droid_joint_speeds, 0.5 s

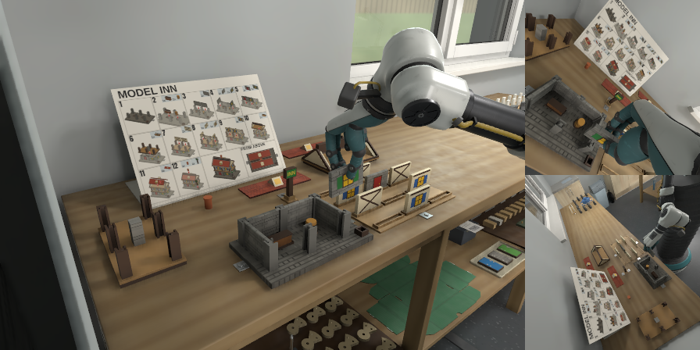R joints 18 4 91 -31 -92 52, 477 -349 152, -8 -5 -100, 50 -86 0, 4, tips 15 36 124, 24 55 126, 6 55 125, -10 42 57, -22 42 52. Torso joints 463. Base. Camera 662 228 400, -5 -92 -40, -100 6 -2

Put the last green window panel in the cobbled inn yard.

[0.15, -0.10, -0.49, -0.13, 0.24, 0.16, 1.00, 0.000, 0.000, 0.000, 0.000, 0.000, 0.000, 0.000, 0.000, 0.000, 0.000, 0.000, 0.000, 0.000, 0.000, 0.000, 0.000, 0.000, 0.000, 0.000]
